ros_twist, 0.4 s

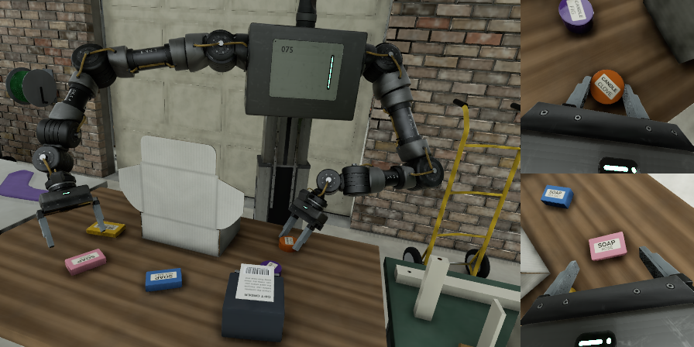R 406 -600 67, 49 41 -77, 64 -77 0, 109. L 338 -32 21, 29 -53 -80, -88 -48 0, 56. Base. Camera 1148 -214 531, -93 9 -35, 7 100 7

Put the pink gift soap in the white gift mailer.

right_twist: {linear: {x: 0.023, y: 0.018, z: -0.033}, angular: {x: 0.00, y: 0.00, z: 0.00}}
right_gripper: {position: 0.109}
left_twist: {linear: {x: 0.000, y: 0.000, z: 0.000}, angular: {x: 0.00, y: 0.00, z: 0.00}}
left_gripper: {position: 0.052}
cmd_vel: {linear: {x: 0.000, y: 0.000}, angular: {z: 0.000}}
